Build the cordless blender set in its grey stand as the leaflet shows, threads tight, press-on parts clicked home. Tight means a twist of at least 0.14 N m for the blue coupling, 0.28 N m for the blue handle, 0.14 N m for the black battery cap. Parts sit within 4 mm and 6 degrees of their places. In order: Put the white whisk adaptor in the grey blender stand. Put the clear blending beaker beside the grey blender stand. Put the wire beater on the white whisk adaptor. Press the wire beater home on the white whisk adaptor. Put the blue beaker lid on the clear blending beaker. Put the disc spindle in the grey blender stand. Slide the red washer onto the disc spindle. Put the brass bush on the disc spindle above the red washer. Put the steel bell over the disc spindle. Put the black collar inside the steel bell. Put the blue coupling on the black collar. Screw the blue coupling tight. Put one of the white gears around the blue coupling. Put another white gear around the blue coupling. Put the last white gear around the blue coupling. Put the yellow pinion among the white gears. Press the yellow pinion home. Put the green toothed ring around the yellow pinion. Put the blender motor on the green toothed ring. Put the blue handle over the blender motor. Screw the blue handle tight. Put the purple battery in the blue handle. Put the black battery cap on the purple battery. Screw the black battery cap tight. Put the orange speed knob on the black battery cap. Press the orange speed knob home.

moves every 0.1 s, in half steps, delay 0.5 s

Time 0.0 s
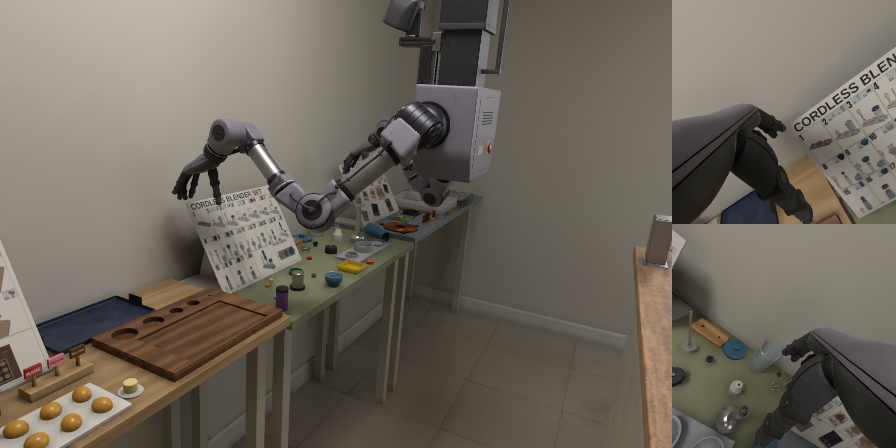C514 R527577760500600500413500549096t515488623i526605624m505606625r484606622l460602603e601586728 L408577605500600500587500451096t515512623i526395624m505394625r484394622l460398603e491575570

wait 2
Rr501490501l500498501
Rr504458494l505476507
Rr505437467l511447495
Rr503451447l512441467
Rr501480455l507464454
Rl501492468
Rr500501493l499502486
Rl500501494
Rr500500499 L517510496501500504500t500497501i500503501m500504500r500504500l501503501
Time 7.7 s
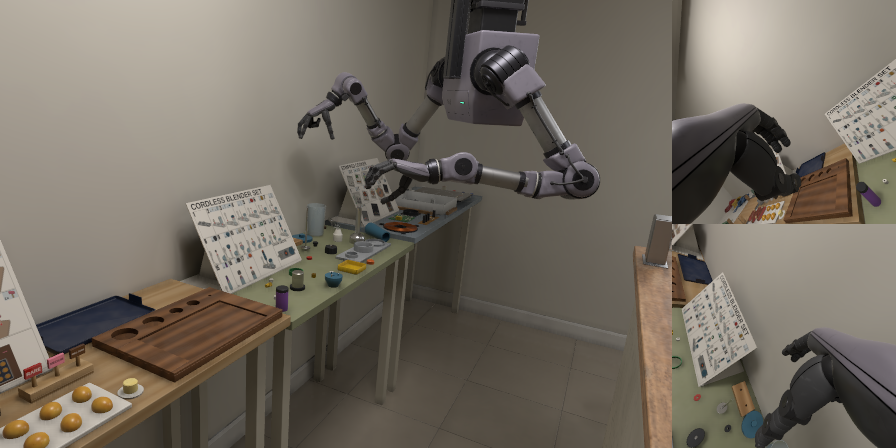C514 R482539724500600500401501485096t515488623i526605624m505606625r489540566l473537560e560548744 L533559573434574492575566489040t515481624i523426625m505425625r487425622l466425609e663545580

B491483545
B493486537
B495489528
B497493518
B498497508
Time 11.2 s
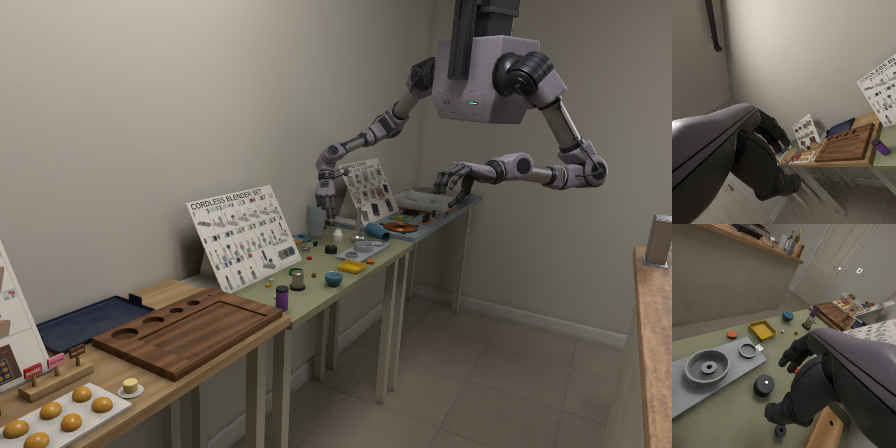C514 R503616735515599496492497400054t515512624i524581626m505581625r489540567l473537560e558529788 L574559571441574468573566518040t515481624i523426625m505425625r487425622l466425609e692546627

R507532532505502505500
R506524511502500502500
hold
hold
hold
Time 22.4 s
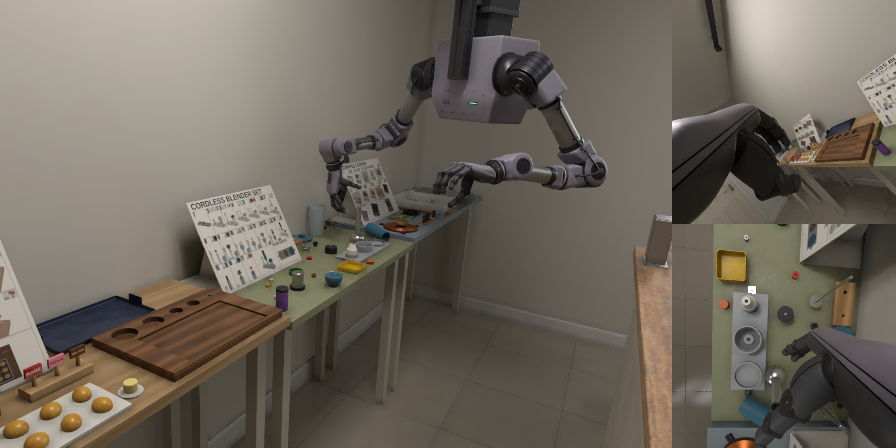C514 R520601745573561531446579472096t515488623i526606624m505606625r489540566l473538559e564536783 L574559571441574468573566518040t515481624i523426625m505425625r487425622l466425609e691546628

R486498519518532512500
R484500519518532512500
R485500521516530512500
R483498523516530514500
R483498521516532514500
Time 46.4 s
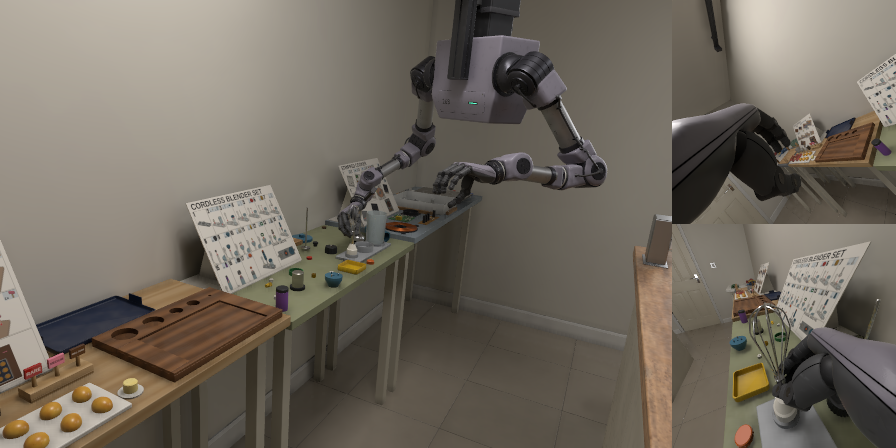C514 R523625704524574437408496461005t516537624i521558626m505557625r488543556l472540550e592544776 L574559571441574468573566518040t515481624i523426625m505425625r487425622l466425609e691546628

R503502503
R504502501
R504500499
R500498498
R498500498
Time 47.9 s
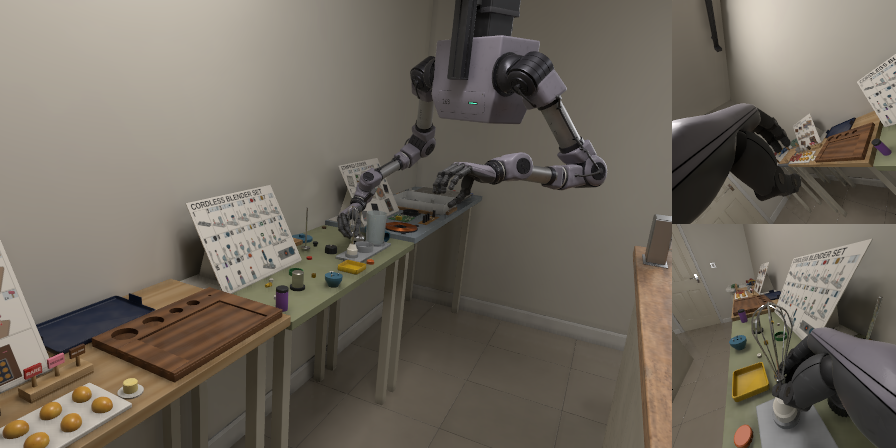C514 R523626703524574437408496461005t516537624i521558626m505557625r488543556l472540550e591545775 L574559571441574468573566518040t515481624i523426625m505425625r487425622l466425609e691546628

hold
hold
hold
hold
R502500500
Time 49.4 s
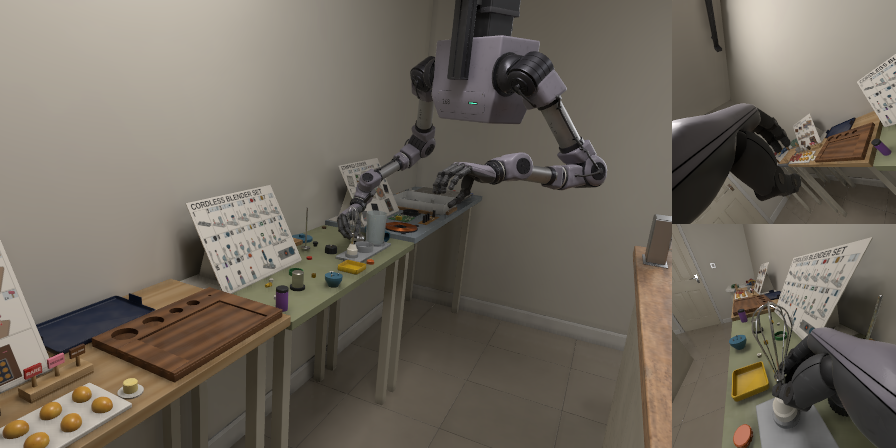C514 R522627703524574437408496461005t516537624i521558626m505557625r488543556l472540550e591545775 L574559571441574468573566518040t515481624i523426625m505425625r487425622l466425609e691546628

R502510498
R504510501
R504514501
R504516501
R506518501
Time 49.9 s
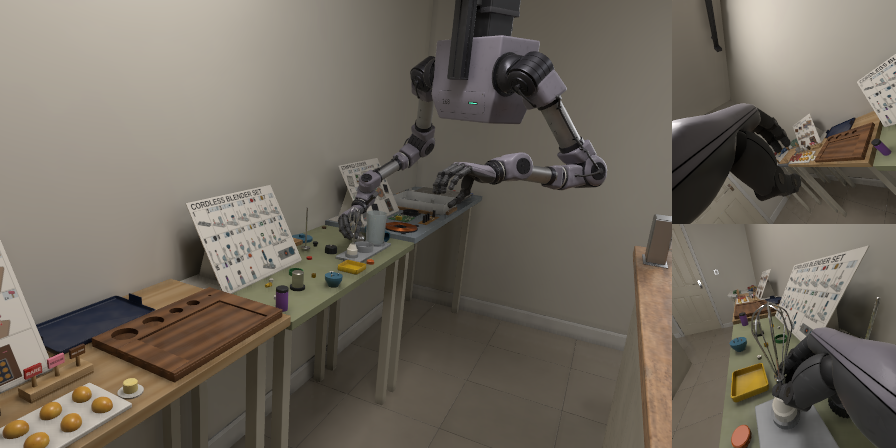C514 R523627703520574435408490461005t516537624i521558626m505557625r488543556l472540550e591545775 L574559571441574468573566518040t515481624i523426625m505425625r487425622l466425609e691546628

R506520501t504539478i498476489
hold
hold
R508518502500500500500
R509520504496500501500
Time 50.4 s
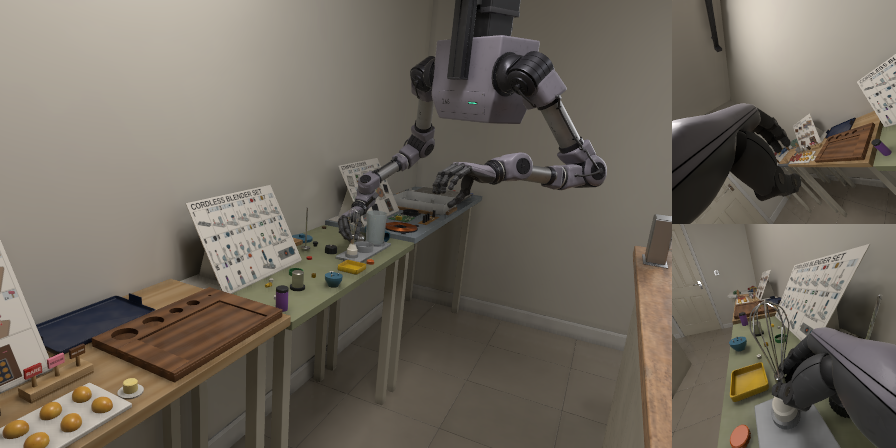C514 R523628703519573435409489461005t517538624i521558626m505557625r488543556l472540550e591545775 L574559571441574468573566518040t515481624i523426625m505425625r487425622l466425609e691546628

R509522506491500504500
hold
R507518504
hold
hold
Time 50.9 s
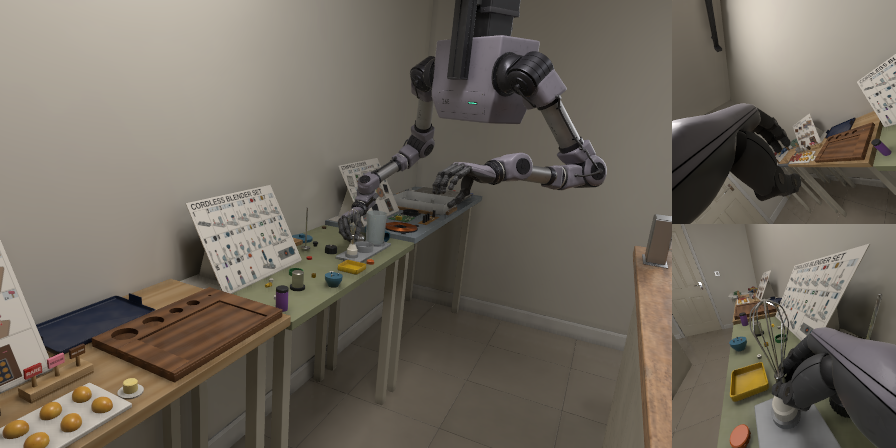C514 R523629703519573434409489461005t517538624i521558626m505557625r488543556l472540550e590545775 L574559571441574468573566518040t515481624i523426625m505425625r487425622l466425609e691546628

hold
R511522504496500501500
R511522506489500502500
R509520508493502503500
hold
hold
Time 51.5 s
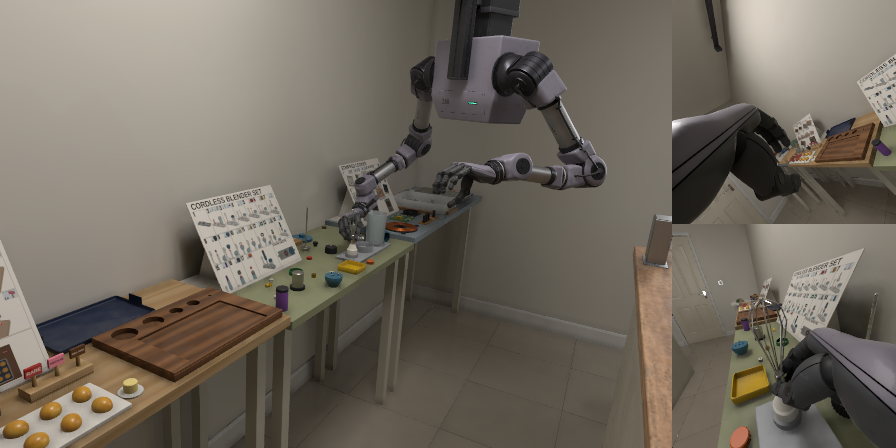C514 R523629703518570431409485461005t518539623i521559627m505557625r488543556l472540550e588545776 L574559571441574468573566518040t515481624i523426625m505425625r487425622l466425609e691546628

hold
hold
R506510501t500520492i499486496m500490496
R500502498t501500500i500499500m500499500
R500500498500500498500t500499500i500500499m500501500
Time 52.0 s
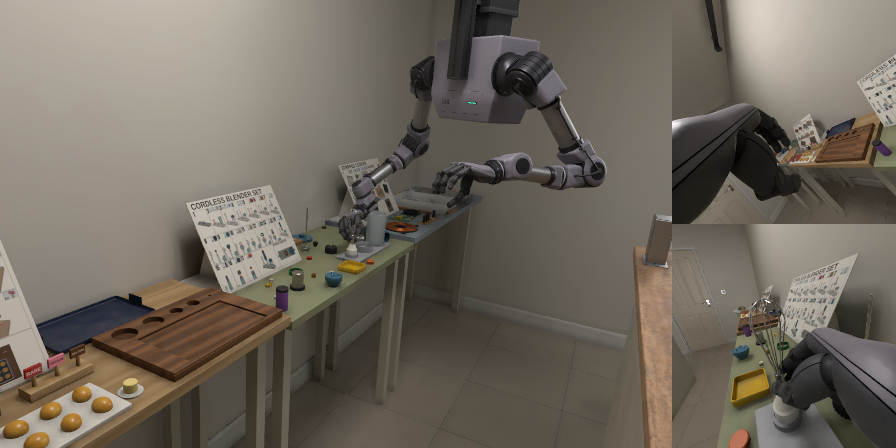C514 R523629703516566427409480463004t519540623i522561627m505557625r488543556l472540550e586545775 L574559571441574468573566518040t515481624i523426625m505425625r487425622l466425609e691546628

Ri500500499
R500502498t499500500i500500499m500501500
Ri500501500m500501500
Rt499496500i500504500m500505500
Rt498490500i501507499m500510500r500498505l500499504
Rt497490500i500505499m500509500r500499505
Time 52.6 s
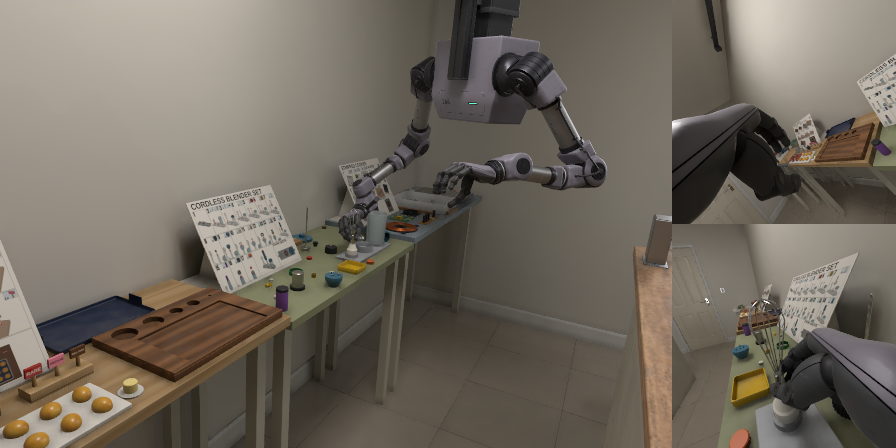C514 R523629703516567427409481463008t519537624i522562627m505559625r488543556l472540550e586545776 L574559571441574468573566518040t515481624i523426625m505425625r487425622l466425609e691546628

Rt497494500i500501499m500504500r500500506l500499504
R497498503m500499500r500499505l500499504
R492486521r500499504l500499504
R483472539502498500500i500499500r500499503l500499504
R479462549508492502500l500499502
R481458549515484505500i500498500
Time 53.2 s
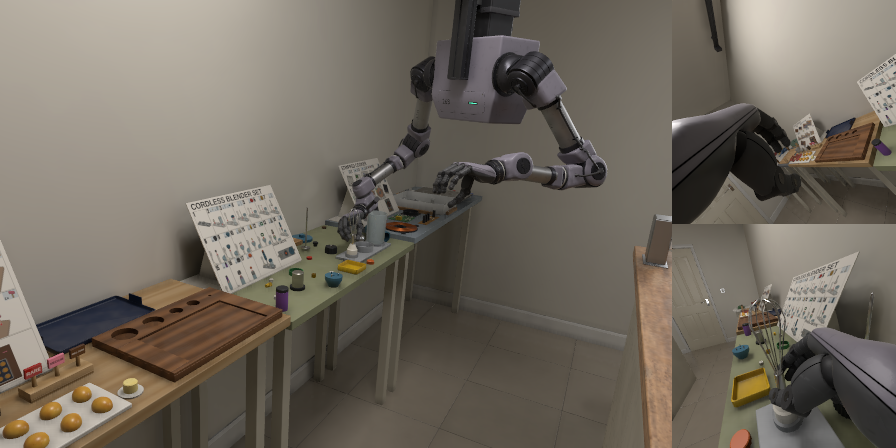C514 R523629703516566427409481463025t517529624i522569626m505568625r488541560l472540553e586545775 L574559571441574468573566518040t515481624i523426625m505425625r487425622l466425609e691546627

R483462550519478506500t500504501i500495500m500496501
R482466554521476507500i500495500
R482470554521478508500t500504500i499495500m500495500
R484472554522476511500t500506500i499495500m500494500
R486474554522476511500i499495500m500495500
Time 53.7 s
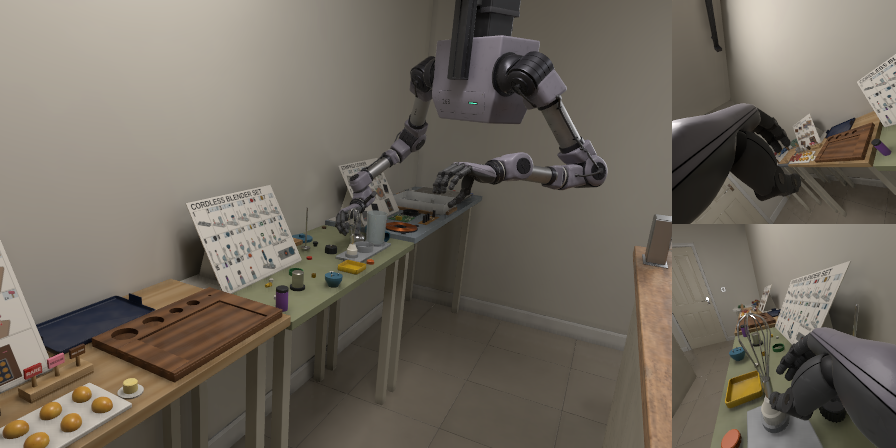C514 R520624710518569429410482460026t515527624i522567625m505567625r489540566l473538559e581539783 L574559571441574468573566518040t515481624i523426625m505425625r487425622l466425609e691546627

R486474554520476510500t500505500i499494500m500495500
R486474554518476512500t500505500i499494500m500494500
R484476548518478512500t500506500i499494500m500494500
R482478508516480510500t500505500m500494500
R478478467514480509500t500505499i500496499m500497499
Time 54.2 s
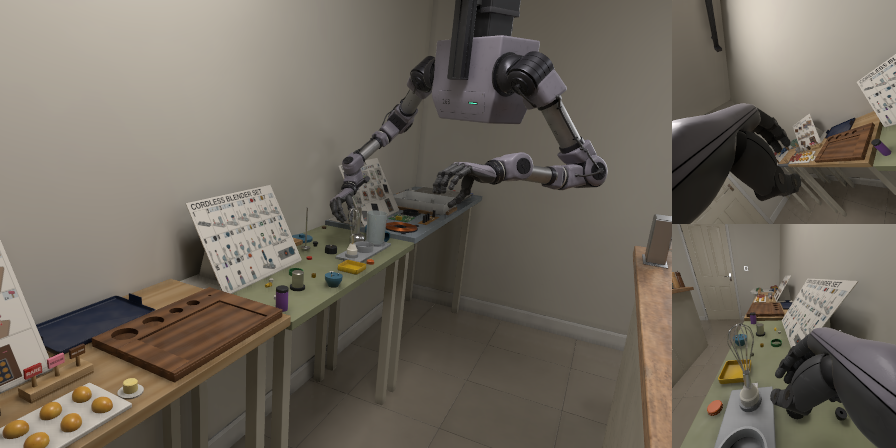C514 R516615727525583451424486437012t515533625i522559626m505560626r489540566l473538559e565517797 L574559571441574468573566518040t515481624i523426625m505425625r487425622l466425609e691546627

R474476439512482511500t502517493i499490496m500492495r500500498l500500499
R474474437512484513500t503527487i499485493m500488492r500500497l500500497
R479472436512484513500t503523489i499487494m500490494r500500497
R489466426513480515500t502513495i499492497m500495499r500500497l500500498
R507462420514478519500t501503499i500497499m500500501r500500497l500500498
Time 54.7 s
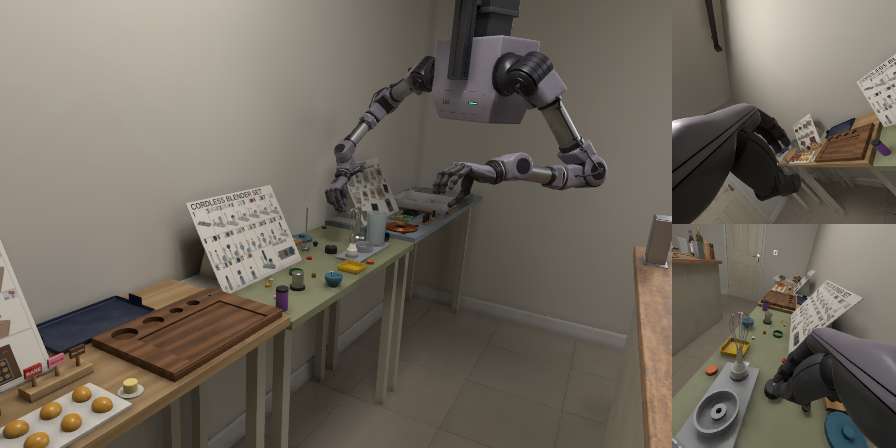C514 R512609737524592469438490423000t515540625i521552626m505552626r489540566l473538559e554504799 L574559571441574468573566518040t515481624i523426625m505425625r487425622l466425609e691546627

R534462425516478522500t500500499i500498499m500501501r500500497l500500498
R556466438514478519500r500501497l500500498
R566470451512478519500r500501499l500501499
R562478460511482517500
R547494471508488512500r500500501
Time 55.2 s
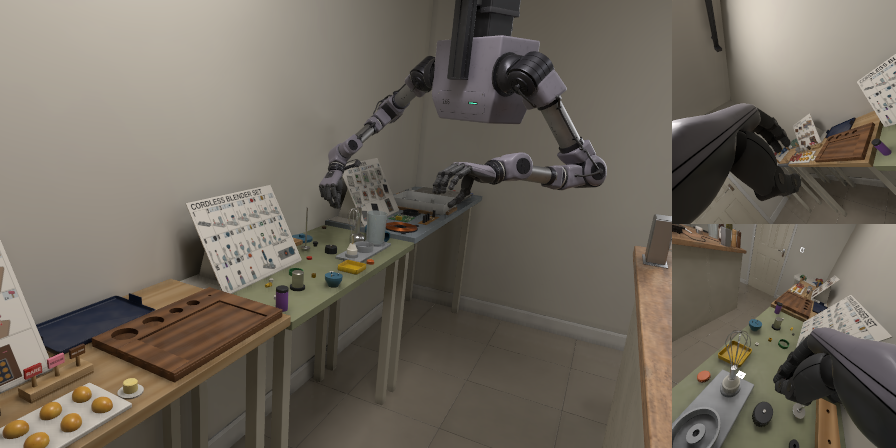C514 R506602720519597484453494412000t515544623i521552626m505548624r489540562l473538556e560515796 L574559571441574468573566518040t515481624i523426625m505425625r487425622l466425609e691546628

R531506480503492507500r500500501
R514506493502496502500r500500501l500500501
R504502499
hold
hold
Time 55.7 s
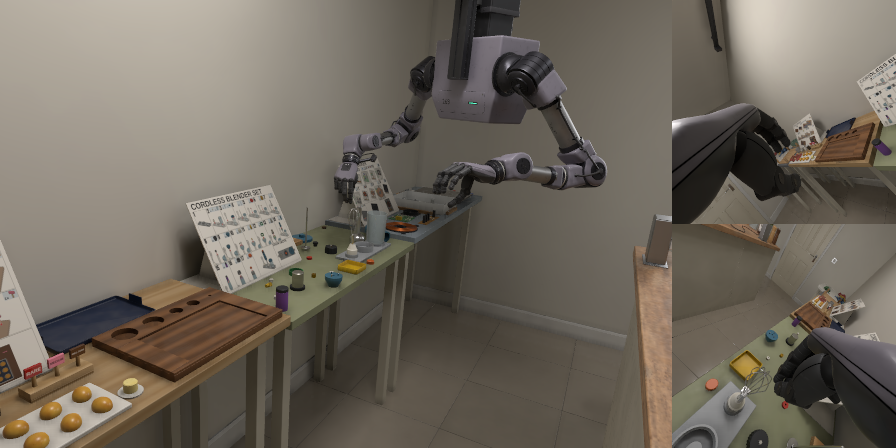C514 R519593705503600498472499404000t515541623i521552625m505549625r488541559l473538554e579534787 L574559571441574468573566518040t515481624i523426625m505425625r487425622l466425609e691546628

hold
R497504497
R495508493
R496510491m500499499
R497510495t500503499
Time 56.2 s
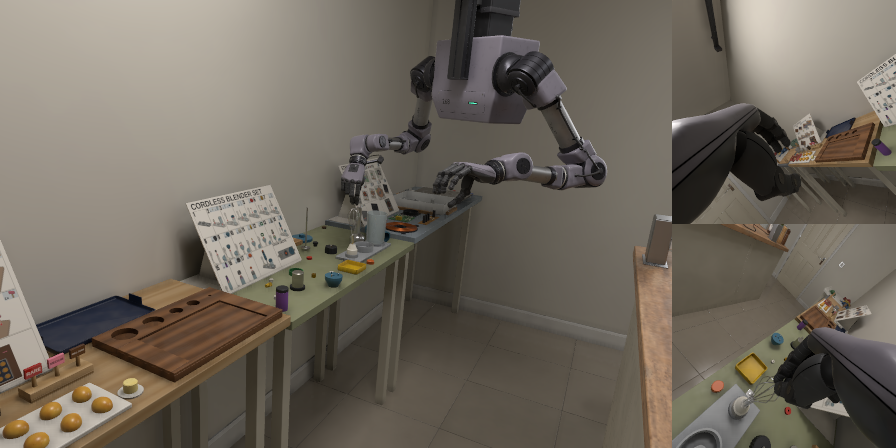C514 R523594703500600500475500403000t515541623i521552625m505549625r488541560l473539555e587540781 L574559571441574468573566518040t515481624i523426625m505425625r487425622l466425609e691546628

R497508497
R498508498
R500508498
R500508500
R500506502
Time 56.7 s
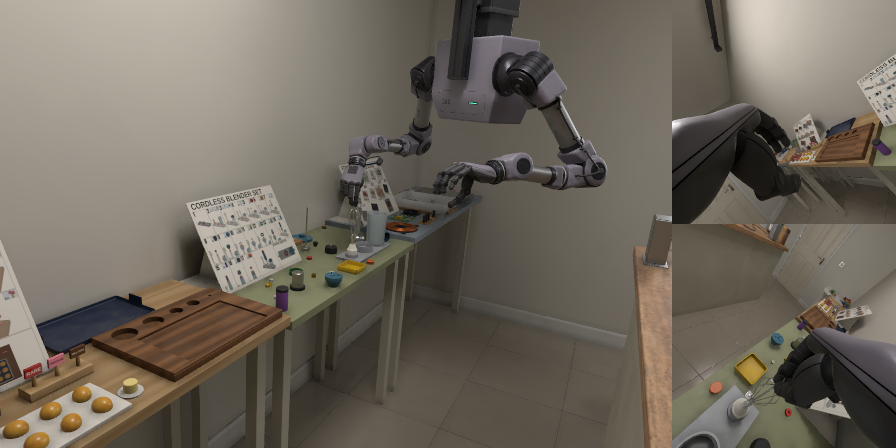C514 R522596701500600500475500403000t515541623i521552625m505549624r488541560l473539555e588543778 L574559571441574468573566518040t515481624i523426625m505425625r487425622l466425609e691546628

R500500500t500506499i500495499m500498500r500500501
Rr500500502l500500501
hold
Rt501506499i500496499l500500501
Rr500499501
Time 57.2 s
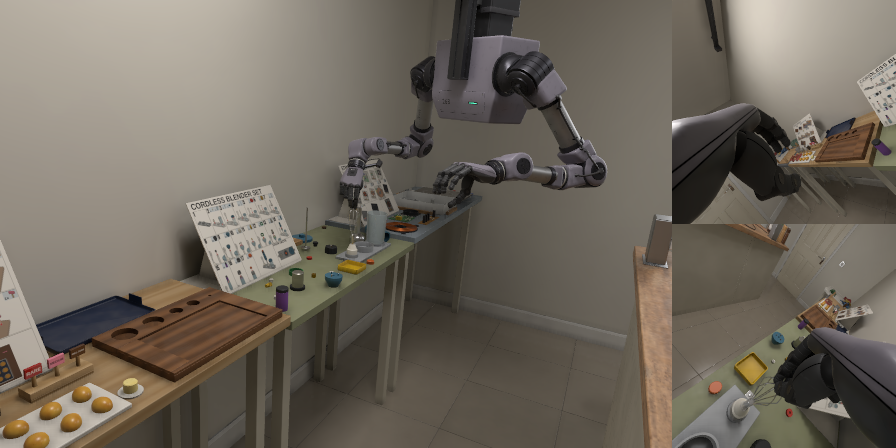C514 R522597701500600500475500403000t515542623i521551625m505549624r488541560l473539555e589545775 L574559571441574468573566518040t515481624i523426625m505425625r487425622l466425609e691546628

Ri500496499
Rt501507498m500497499
R502502502l500499501
R503502505
R505502507
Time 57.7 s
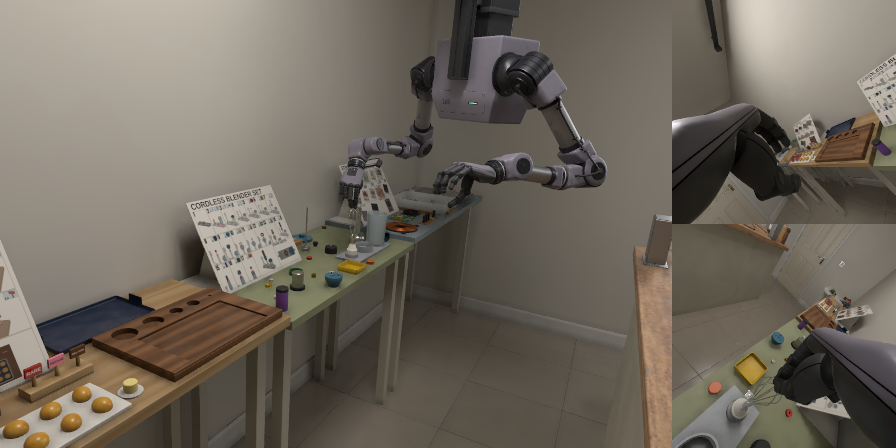C514 R522597701500600500475500403000t515543624i521549625m505549625r489541562l473539556e589545775 L574559571441574468573566518040t515481624i523426625m505425625r487425622l466425609e691546628

R505502507
R503502507t501503499i500499499m500501499r500500501l500500501
R503504507r500500502
R505506505t502511496i499492497m500496498r500500501
R505510503t502512496i499491497m500494498r500500499l500500499
R503516503t502513495i499490497
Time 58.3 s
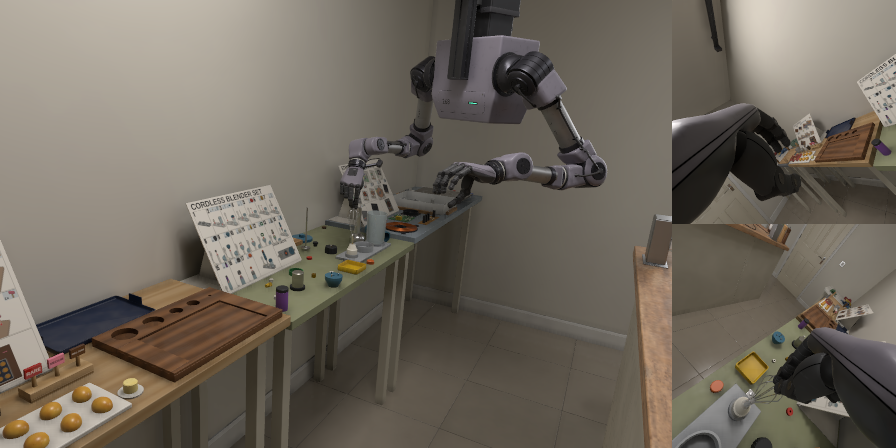C514 R523597702500600500475500403000t514542625i521550626m505549625r489540563l473538557e589544777 L574559571441574468573566518040t515481624i523426625m505425625r487425622l466425609e691546628

R503520503t502513495m500495498r500501498l500501498
R505520503t502514495i499492497
R507522506t502512495
R503518503t502514495r500500499
Rt502516494i499492497m500496497
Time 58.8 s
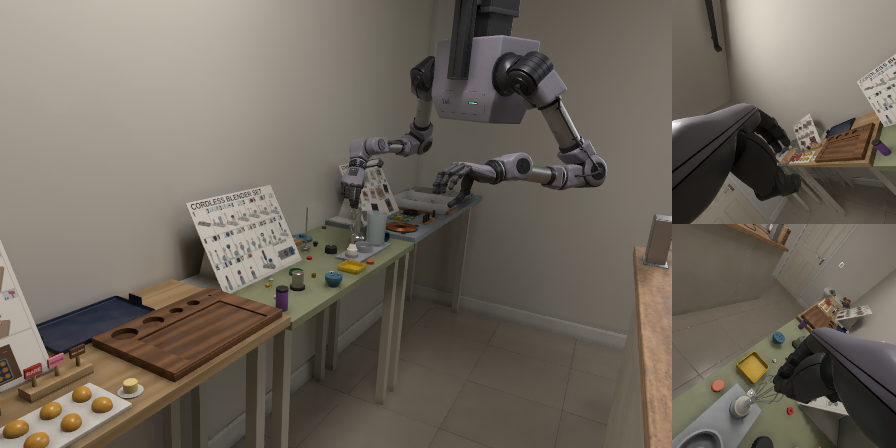C514 R523598702500600499475499403000t515544624i521549625m505548624r489540563l473538557e589542778 L574559571441574468573566518040t515481624i523426625m505425625r487425622l466425609e691546628

Rt502517494m500495497
Rt503518493i499492497l500500499
Rt503519492i499491496m500494497r500500499
Rt503520492
Rt503521491i499490496m500493496
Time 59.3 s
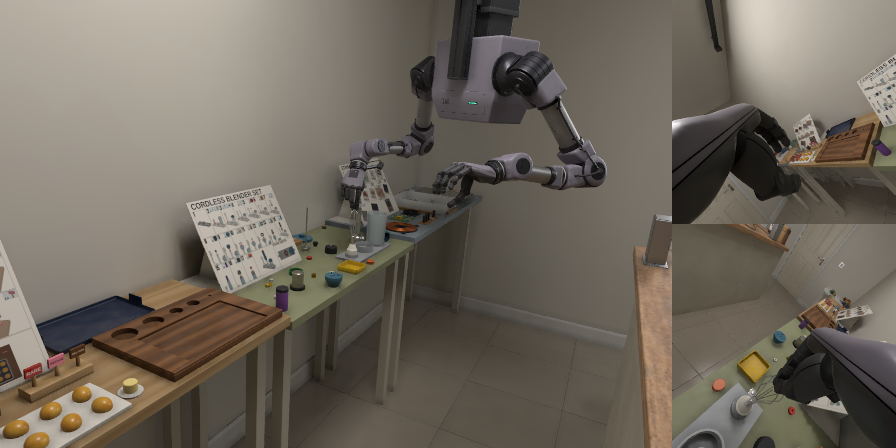C514 R523599703499600499475499403000t514542624i520548625m505546624r489541561l473539556e591543777 L574559571441574468573566518040t515481624i523426625m505425625r487425622l466425609e691546628

R503512505t504522490i499489495
R502506502t503522490i499489495m500493495r500500499l500500499
R500500502t503517492i499492496m500496496r500500501l500500501
R498494500t502504497i500504500m500504499r500499503l500499502
R498488500t501491500i501510500m500512501r500499505l500499504
R498482500t500487502m500512502r500499505l500499504
R498488500t500489502i501508500r500500503
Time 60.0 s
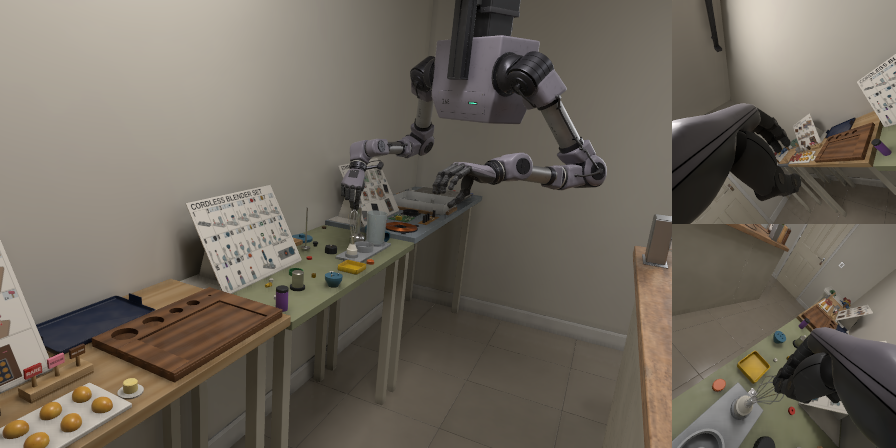C514 R524599703500600499475499403000t514544624i520548625m505547624r488541560l473539555e590543778 L574559571441574468573566518040t515481624i523426625m505425625r487425622l466425609e691546628

hold
Rt500498500m500501500
hold
R500500502
R498494512500506500500
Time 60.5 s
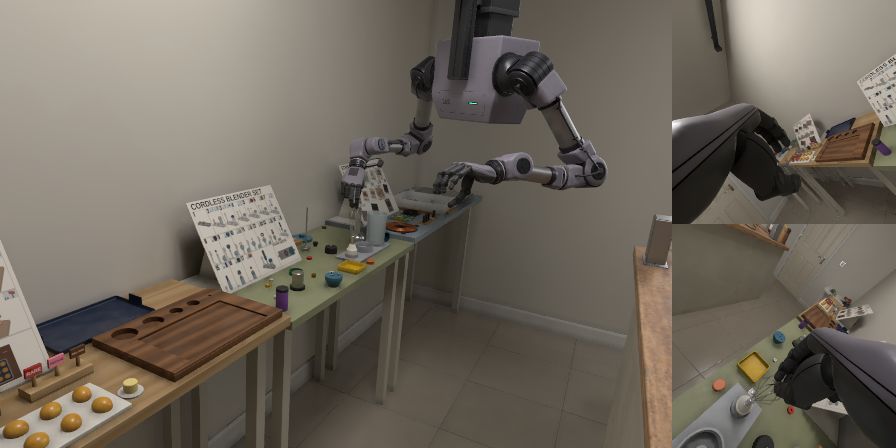C514 R523596703500600500475500403008t515536624i521558625m505559625r489540565l473537559e588542780 L574559571441574468573566518040t515481624i523426625m505425625r487425622l466425609e691546627

R493486525500516500500
R491486535500524500500t500496500i500504500m500504500
R490494537500532500500t500492500i501507500m500508500
R490500537500538500500t500490500i501510500m500510500
R490504537500538500500t500491500i501508500m500508500
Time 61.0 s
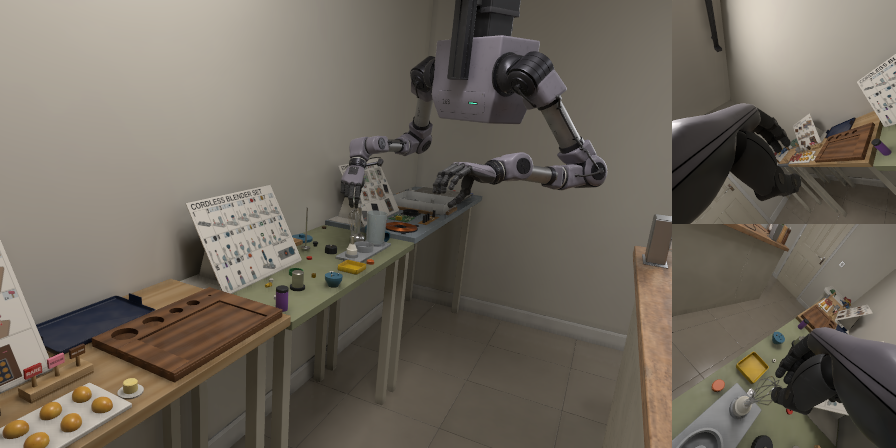C514 R523596703500600500475500403014t515533624i522562625m505561625r489540566l473537559e588541780 L574559571441574468573566518040t515481624i523426625m505425625r487425622l466425609e691546628

R490504539500538500500t500495500
R490504539502538500500
R490506539502538502500
R490506539500538502500
R490506539500538500500
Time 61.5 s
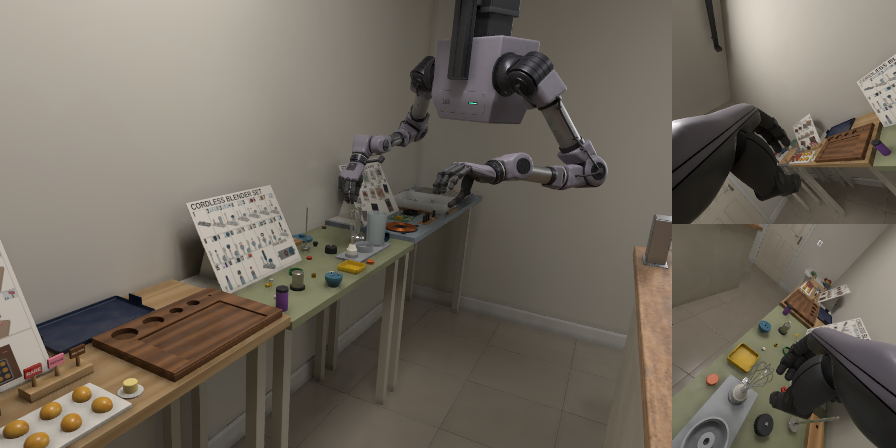C514 R521594711500600500452500412029t515525624i522569625m505569625r489540566l473537559e585529791 L574559571441574468573566518040t515481624i523426625m505425625r487425622l466425609e691546627

R490506539500538500500
R490508537500538500500
R490508537500538500500
R490512537502538500500
R490516537502538500500
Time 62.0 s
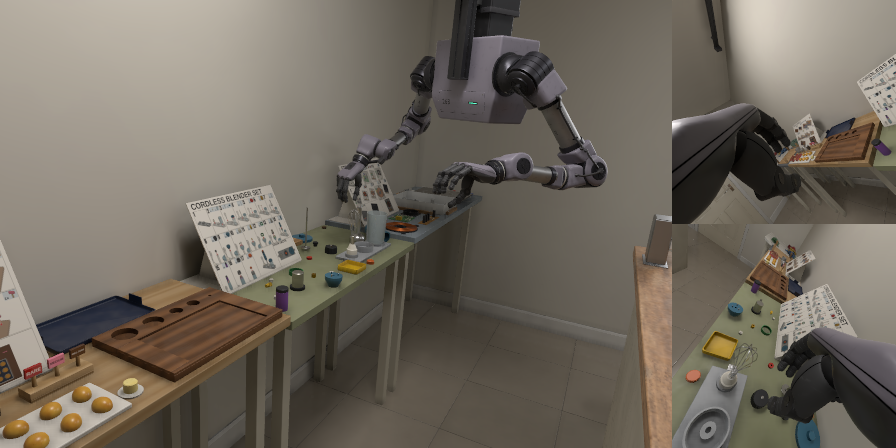C514 R518595721500600500425500434038t515521624i523573625m505573625r489540566l473537559e588522795 L574559571441574468573566518040t515481624i523426625m505425625r487425622l466425609e691546627

R491518531500536500500
R492522529500536500500
R493530523502538502500
R495536515502538502500
R498538508500538500500
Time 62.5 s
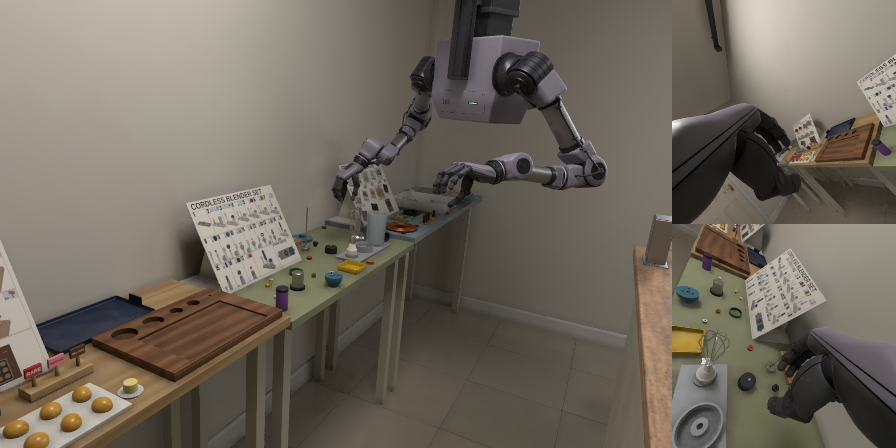C514 R515598732500600500406501467038t515521624i523573625m505573625r489540566l473537559e591521796 L574559571441574468573566518040t515481624i523426625m505425625r487425622l466425609e691546628

R499536504500536500500
R500528500500526500500
hold
R500502500502502500500
hold
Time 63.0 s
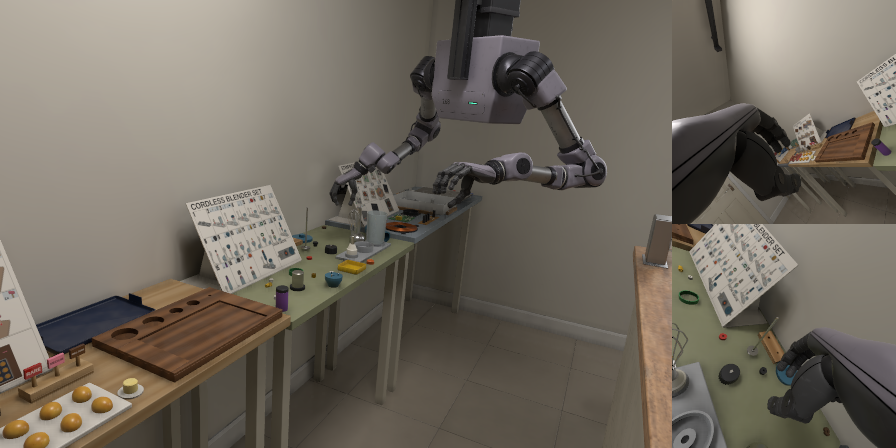C514 R513605738500600500400500501038t515521624i523573625m505573625r489540566l473537559e601534784 L574559571441574467573566518040t515481624i523426625m505425625r487425622l466425609e691546628

R500500500
hold
B505500506
B515500519
B528500537
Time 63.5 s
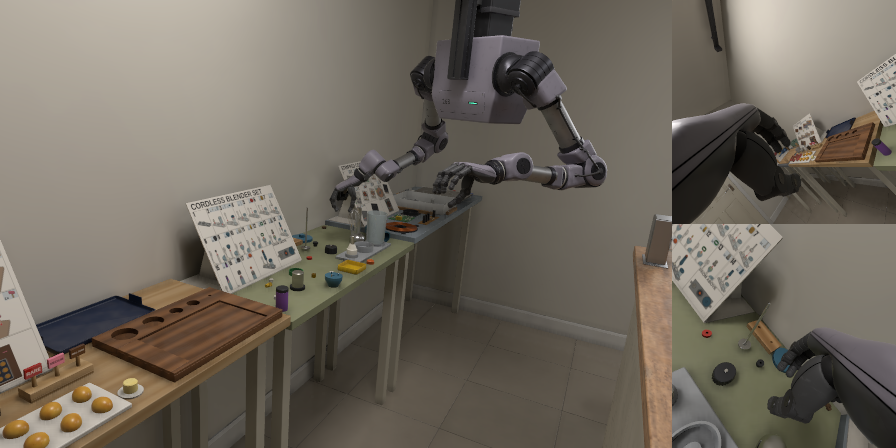C514 R513610739500600500401500516038t515521624i523573625m505573625r489540566l473537559e605540777 L574559571441574468573566518040t515481624i523426625m505425625r487425622l466425609e691546628

B540500551
B548501561
B551501567
B552501568
B547501561
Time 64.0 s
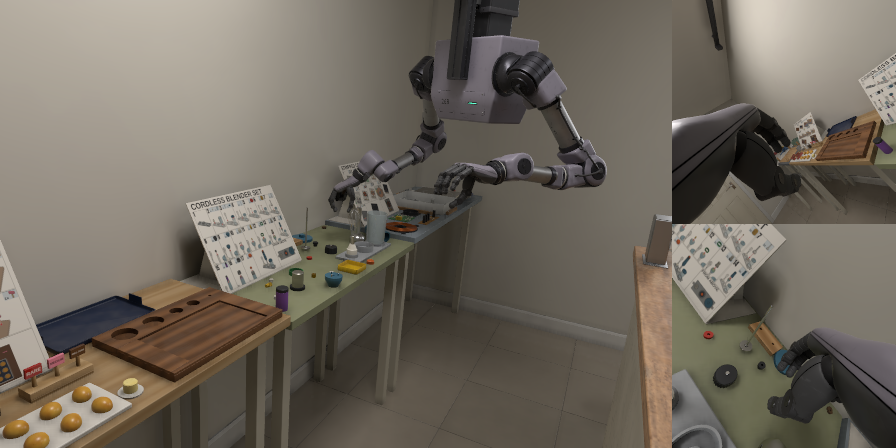C514 R510610735500600500401500514038t515521624i523573625m505573625r489540566l473537559e600540775 L575559569442574466573565520040t515481624i523426625m505425625r487425622l466425609e690546628

B538501549
B526500534
B512500517
hold
hold
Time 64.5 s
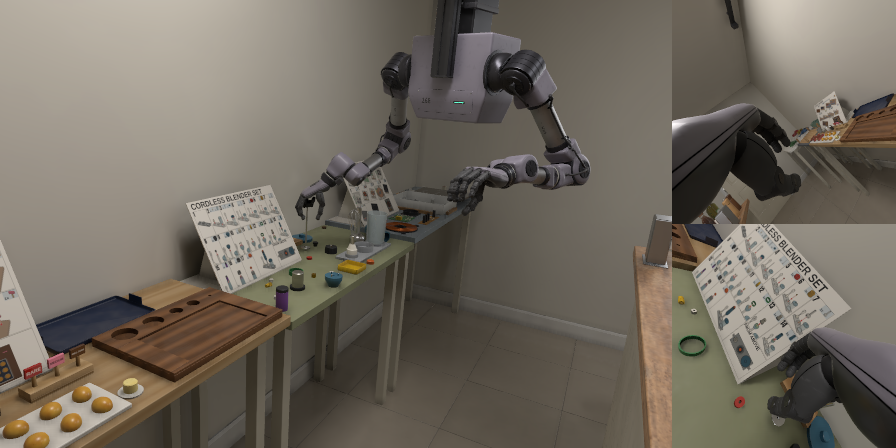C514 R476610691500600500401500489038t515521624i523573625m505573625r489540566l473537559e551540749 L580559546452574453566566537040t515481624i523426625m505425625r487425622l466425609e677546631

hold
hold
hold
hold
R522506523500514500500
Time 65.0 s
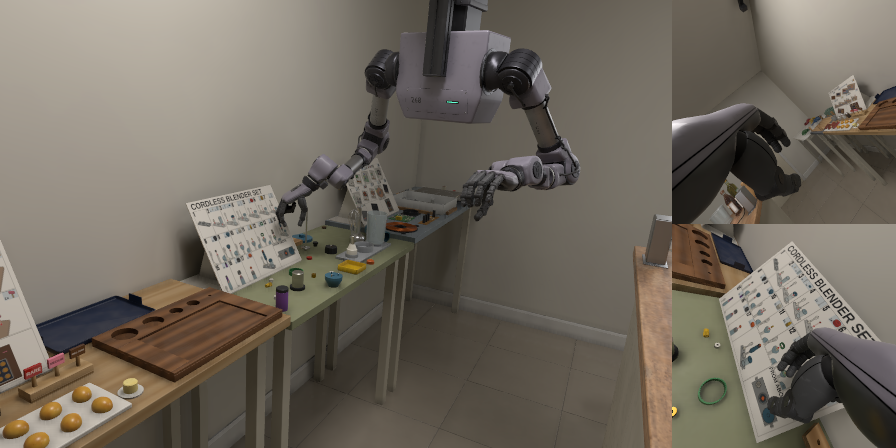C514 R469610674500600500402500481038t515521624i523573625m505573625r489540566l473537559e541540742 L584559538456574449563566542040t515481624i523426625m505425625r487425622l466425609e674546632

R545514548500528500500
R562520564500534500500
R566520565500536500500
R564518567500538500500
R567520569500540500500
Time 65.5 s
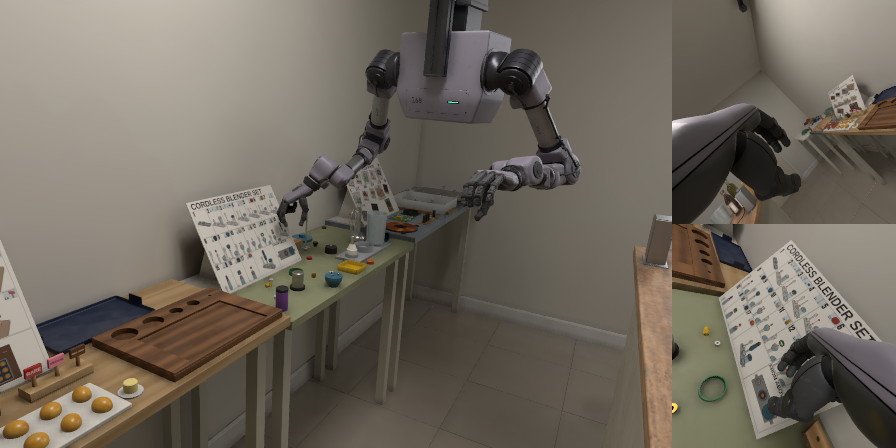C514 R469610674500600500402500482038t515521624i523573625m505573625r489540566l473537559e541540742 L584559538456574449563566542040t515481624i523426625m505425625r487425622l466425609e674546632

R565520569500540500500
R563520569500540500500
R556520573500538500500
R547522577500538498500
R523524585500540498500
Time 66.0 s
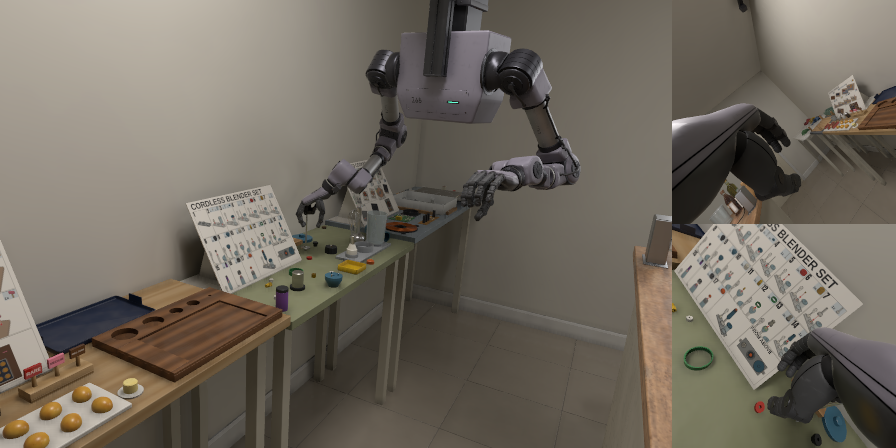C514 R485615691500600500401500515038t515521624i523573625m505573625r489540566l473537559e557534744 L584559538456574449563566542040t515481624i523426625m505425625r487425622l466425609e674546632

R499524590500540500500
R475522591502538500500
R461522586502538500500
R450520579500540500500
R447518577500540500500
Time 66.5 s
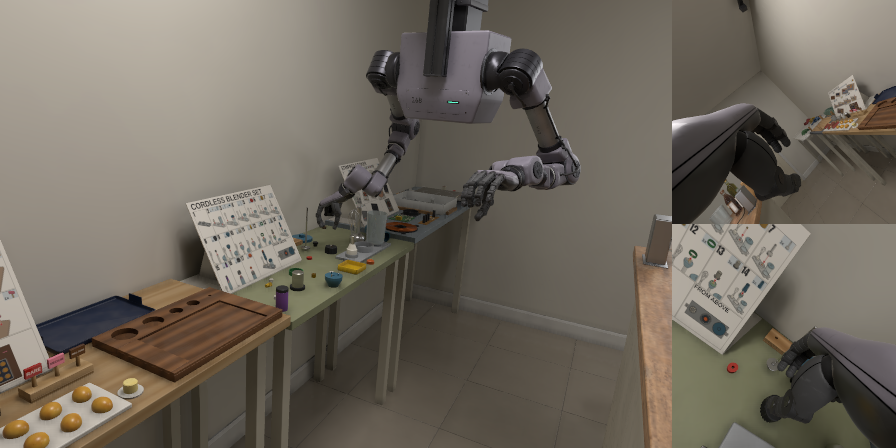C514 R500621713500600500415501553038t515521624i523573625m505573625r489540566l473537559e568525748 L584559538456574449563566542040t515481624i523426625m505425625r487425622l466425609e674546632

R443520578502540498500
R443520576502540498500
R444518572500538500500
R446520570500536500500
R455522558502528500500
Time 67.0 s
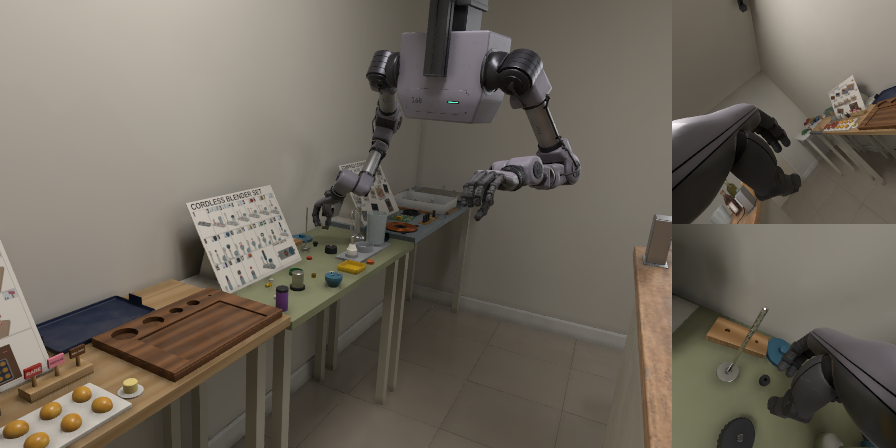C514 R492626734500600499436500577038t515521624i523573625m505573625r489540566l473537559e553522755 L584559538456574449563566542040t515481624i523426625m505425625r487425622l466425609e674546632

R467524540502520498500
R483516521502512498500
hold
R500500500500500500500
hold
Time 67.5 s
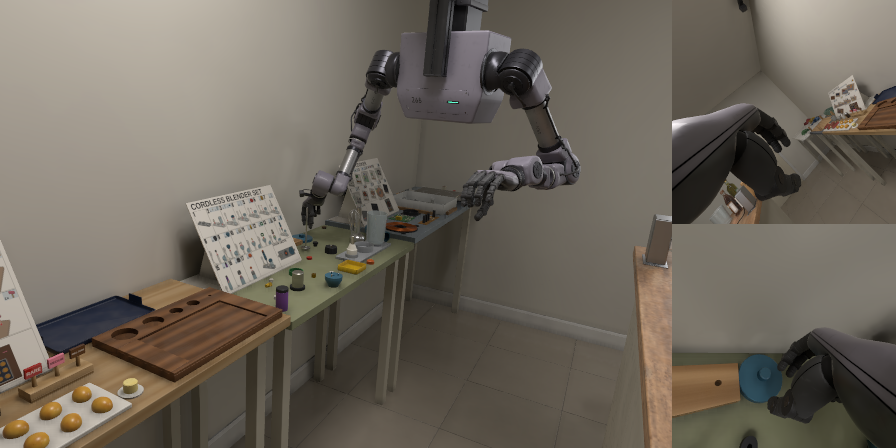C514 R477632754500600499466501594038t515521624i523573625m505573625r489540566l473537559e532520757 L584559538456574449563566542040t515481624i523426625m505425625r487425622l466425609e674546632

hold
R492520498
R486542497t500503500i500499500m500498500
R491546494t500506500i500495500m500495500
R497534497502498500500t500506500m500495500
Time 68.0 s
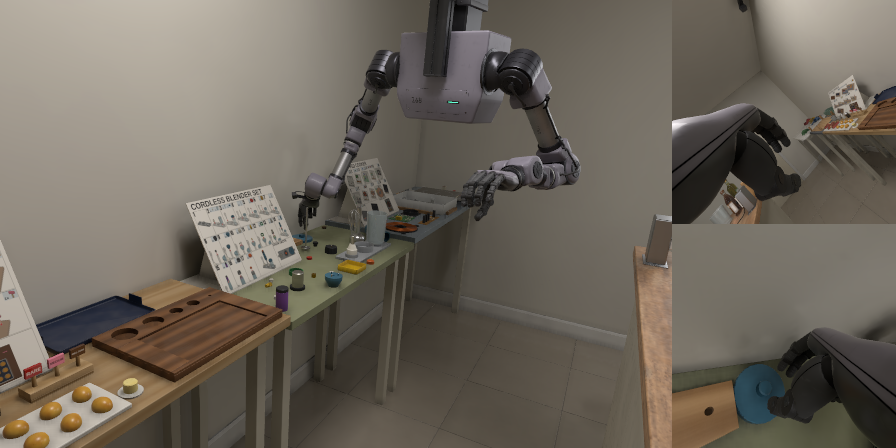C514 R474634757500600500473500596038t515521624i523573625m505573625r489540566l473537559e528523755 L584559538456574449563566542040t515481624i523426625m505425625r487425622l466425609e674546632

R500520500t500505500i500495500m500495500
Rt500504500i500495500m500495500
Rt500504500i500495500m500495500
Rt500504500i500495500m500495500
Rt500502500i500495500m500495500
Rt501507498i500497499m500496498
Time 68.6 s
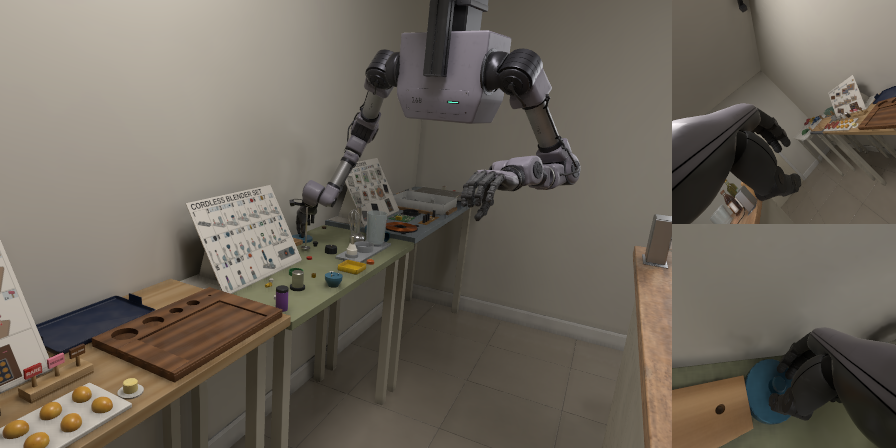C514 R472643757500600500473500596029t515526624i522569625m505569625r489540566l473537559e530532748 L584559538456574449563566542040t515481624i523426625m505425625r487425622l466425609e674546632

Rt502523491i499490496m500490495r500500497l500501498
Rt504537482i499483493m500484491l500500497
Rt505539480i498480492m500482490r500500497
Ri498479492m500481490r500500497l500500498
Rt505537482m500480490r500500497l500500498
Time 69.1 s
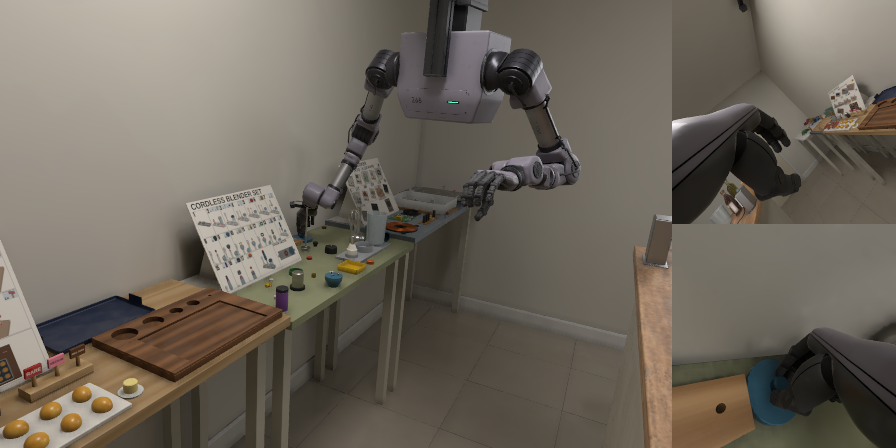C514 R472643757500600500472500596019t515529625i522563626m505562626r489540566l473537559e530533747 L584559538456574449563566542040t515481624i523426625m505425625r487425622l466425609e674546632

Rr500500497l500500498
Rt505537481r500501497l500500498
hold
R500482500500496500500r500501498l500501498
R500450498500490502500
